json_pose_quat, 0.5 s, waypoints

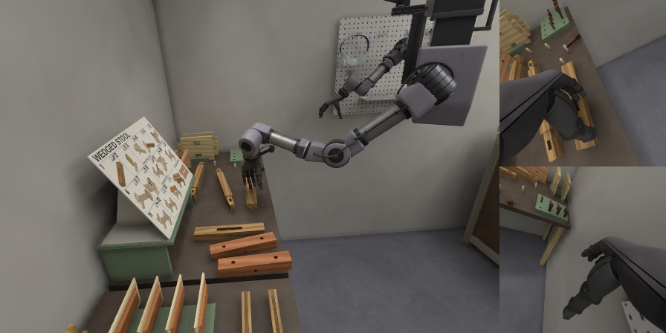R 465 -364 1027, 0 0 -100, 100 0 0, 96, tips 15 -12 123, 26 105 124, 5 106 125, -16 106 122, -40 102 103. L 593 337 884, -26 15 -95, -62 73 28, 66, tips 15 -6 124, 24 -87 126, 5 -87 126, -14 -87 122, -37 -87 109. Base. Camera 114 1222 1416, 46 -79 -40, -87 -48 -5
{"right": {"position": [0.465, -0.364, 1.027], "rotation": [0.000, -0.707, -0.707, -0.001], "gripper": 0.096, "thumb": [0.015, -0.012, 0.123], "index": [0.026, 0.105, 0.124], "middle": [0.005, 0.106, 0.125], "ring": [-0.016, 0.106, 0.122], "little": [-0.040, 0.102, 0.103]}, "left": {"position": [0.593, 0.337, 0.884], "rotation": [0.097, 0.347, -0.925, -0.117], "gripper": 0.066, "thumb": [0.015, -0.006, 0.124], "index": [0.024, -0.087, 0.126], "middle": [0.005, -0.087, 0.126], "ring": [-0.014, -0.087, 0.122], "little": [-0.037, -0.087, 0.109]}, "base": [0.000, 0.000, 0.000]}

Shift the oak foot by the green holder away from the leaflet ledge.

{"right": {"position": [0.466, -0.363, 1.027], "rotation": [0.000, -0.707, -0.707, 0.000]}, "left": {"position": [0.595, 0.339, 0.885], "rotation": [0.095, 0.348, -0.925, -0.116], "little": [-0.036, -0.087, 0.109]}, "base": [-0.006, -0.003, -0.017]}
